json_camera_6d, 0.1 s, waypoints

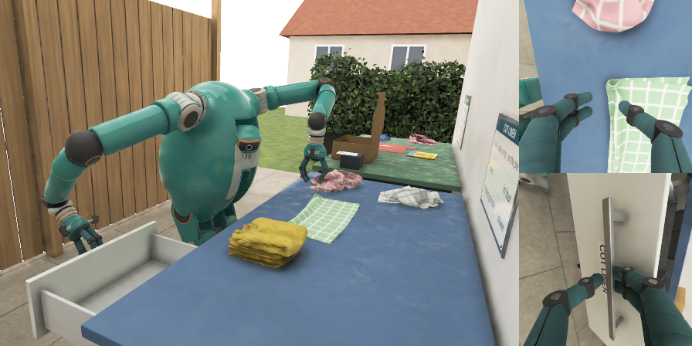R -505 259 1089, 64 76 -15, 63 -62 -47, 7, tips 0 -12 145, 12 11 147, -12 13 146. L 220 24 1436, -2 96 26, 88 14 -45, 36, tips 0 27 145, 12 -26 147, -12 -26 146. Base. Camera 1290, 4 -97 -26
{"right": {"position": [-0.505, 0.259, 1.089], "rotation": [0.448, -0.204, 0.871, 0.628, -0.621, -0.469], "gripper": 0.007, "thumb": [0.000, -0.012, 0.145], "index": [0.012, 0.011, 0.147], "middle": [-0.012, 0.013, 0.146]}, "left": {"position": [0.220, 0.024, 1.436], "rotation": [0.468, -0.225, 0.855, 0.884, 0.142, -0.446], "gripper": 0.036, "thumb": [0.000, 0.027, 0.145], "index": [0.012, -0.026, 0.147], "middle": [-0.012, -0.026, 0.146]}, "base": [0.000, 0.000, 0.000]}

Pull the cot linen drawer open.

{"right": {"position": [-0.503, 0.259, 1.088], "rotation": [0.447, -0.206, 0.870, 0.626, -0.623, -0.469], "gripper": 0.027, "thumb": [0.000, -0.021, 0.145], "index": [0.012, 0.022, 0.146], "middle": [-0.012, 0.022, 0.147]}, "left": {"position": [0.220, 0.024, 1.436], "rotation": [0.460, -0.225, 0.859, 0.888, 0.141, -0.438], "gripper": 0.036, "thumb": [0.000, 0.028, 0.145], "index": [0.012, -0.027, 0.146], "middle": [-0.012, -0.027, 0.146]}, "base": [0.000, 0.000, 0.001]}
